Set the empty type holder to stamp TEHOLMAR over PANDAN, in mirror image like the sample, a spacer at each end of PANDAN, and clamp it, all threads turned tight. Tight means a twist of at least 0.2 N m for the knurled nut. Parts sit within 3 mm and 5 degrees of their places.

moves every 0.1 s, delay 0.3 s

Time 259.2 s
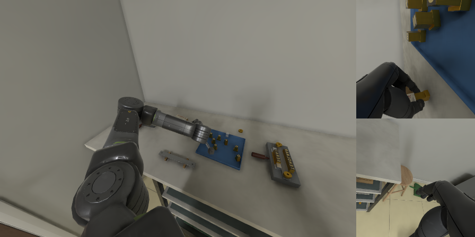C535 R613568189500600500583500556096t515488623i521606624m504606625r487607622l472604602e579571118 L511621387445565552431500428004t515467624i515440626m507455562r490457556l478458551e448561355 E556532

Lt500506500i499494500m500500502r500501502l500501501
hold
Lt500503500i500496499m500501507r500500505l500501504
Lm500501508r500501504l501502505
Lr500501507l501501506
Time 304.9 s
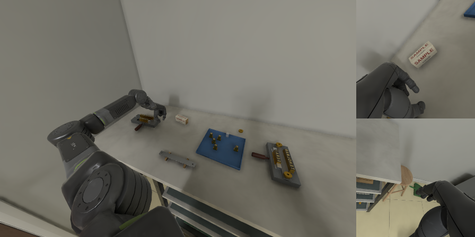C535 R613568189500600500583500556096t515488623i521606624m504606625r487607622l472604602e580571118 L472610403500600500425500434009t515470624i515436626m506457574r490460566l478461559e406568328 E556532

L557499473499517500500
L556500474500517500500
L556500474500517500500
L556499474500517500500
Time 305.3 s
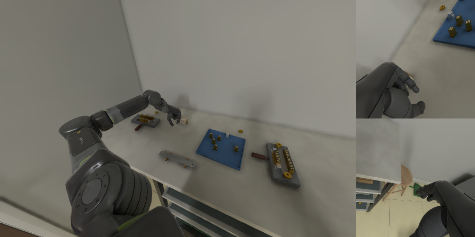C535 R613568189500600500583500556096t515488623i521606624m504606625r487607622l472604602e580571118 L494610392500600500412500453009t515470624i515436626m506456574r490460566l478461559e412566334 E556532

L557499473500517499500
L556500473500517499500
L555501473499517500500
L551503476500516500500
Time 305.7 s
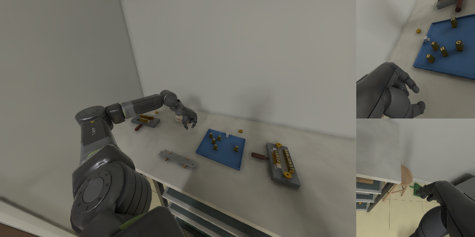C535 R613568189500600500583500556096t515488623i521606624m504606625r487607622l472604602e579571118 L516609381500600500403500475009t515470624i515436626m506456574r490460566l478461559e423561344 E556532

L545505479500514500500
L532506484500509499500
L521505490500506499500
L509503495
